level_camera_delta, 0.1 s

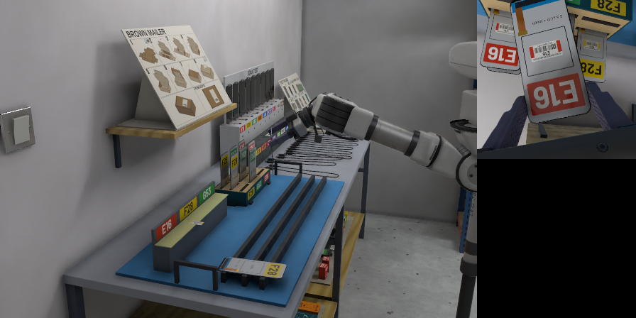R 112 411 1655, -84 52 18, -3 29 -96, 71. Camera 632, 0 28 96, 100 1 0

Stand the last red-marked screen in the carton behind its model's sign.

R488502561482521507496
